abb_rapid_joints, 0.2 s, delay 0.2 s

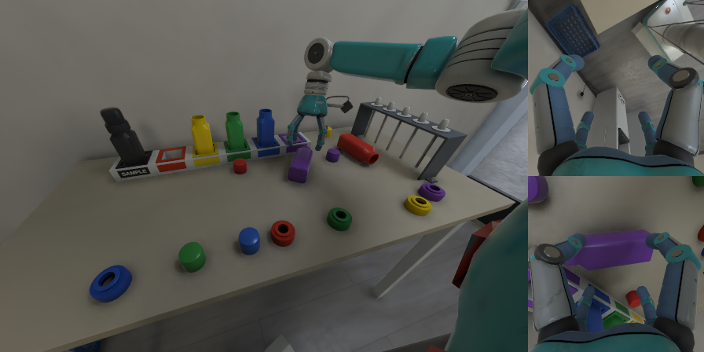R joints 34 53 -26 73 74 -97 -68, 458 -431 97, -14 22 -97, 19 96 19, 94, tips 0 -54 123, 53 0 123, 0 53 123, -53 0 123. L joints 94 89 -84 128 -73 83 -34, 349 327 326, -1 1 -100, 0 -100 -1, 100, tips 0 57 123, 57 0 123, 0 -57 123, -57 0 123. Torso joints 493. Base. Head -36 38. Camera 146 -51 339, 64 -46 -62, -59 -81 0
T_ROB_R: MoveAbsJ [34.0,53.0,-25.6,73.2,73.8,-96.9,-67.9], vmax, fine, tool0;
T_ROB_R: g_MoveTo 93.6;
T_ROB_R: Set_thumb [0.0,-53.6,123.0];
T_ROB_R: Set_index [53.4,0.0,123.1];
T_ROB_R: Set_middle [0.0,53.3,123.2];
T_ROB_R: Set_ring [-53.3,0.0,123.1];
T_ROB_L: MoveAbsJ [94.5,89.4,-83.7,127.5,-73.3,83.4,-33.9], vmax, fine, tool0;
T_ROB_L: g_MoveTo 100.1;
T_ROB_L: Set_thumb [0.0,56.7,123.1];
T_ROB_L: Set_index [56.7,0.0,123.2];
T_ROB_L: Set_middle [0.0,-56.7,123.2];
T_ROB_L: Set_ring [-56.7,0.0,123.2];
Set_torso [493.2];
Set_base [0.0,0.0,0.0];
Set_head [-35.9,38.0];

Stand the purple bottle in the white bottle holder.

T_ROB_R: MoveAbsJ [33.2,50.9,-26.7,68.7,72.1,-93.4,-70.4], vmax, fine, tool0;
T_ROB_R: g_MoveTo 93.5;
T_ROB_R: Set_thumb [0.0,-53.4,123.0];
T_ROB_R: Set_middle [0.0,53.5,123.1];
T_ROB_R: Set_ring [-53.2,0.0,123.0];
T_ROB_L: g_MoveTo 100.4;
T_ROB_L: Set_thumb [0.0,56.9,123.1];
T_ROB_L: Set_index [57.1,0.0,122.6];
T_ROB_L: Set_middle [0.0,-57.1,122.6];
T_ROB_L: Set_ring [-57.1,0.0,122.6];
Set_head [-35.9,37.9];
